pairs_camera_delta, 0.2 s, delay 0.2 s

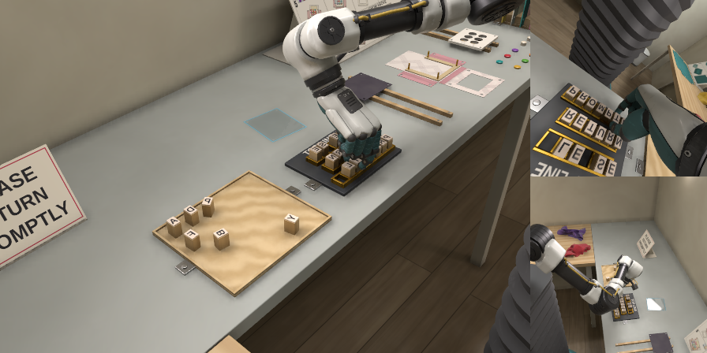R 164 -31 969, 3 80 60, 72 40 -56, 7, tips 15 31 124, 15 62 125, 7 45 62, -10 43 56, -22 41 51. Base. Camera 604, -3 -80 -60

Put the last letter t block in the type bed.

position x=-1 y=-2 z=-2 grip=+5 thumb thumb_x=+0 thumb_y=-3 thumb_z=+0 index index_x=+0 index_y=+3 index_z=+0 middle middle_x=+0 middle_y=+0 middle_z=+0 ring ring_x=+0 ring_y=+0 ring_z=+0 little little_x=+1 little_y=+0 little_z=+1 | base forward=+0 left=+0 turn_left=+0.0
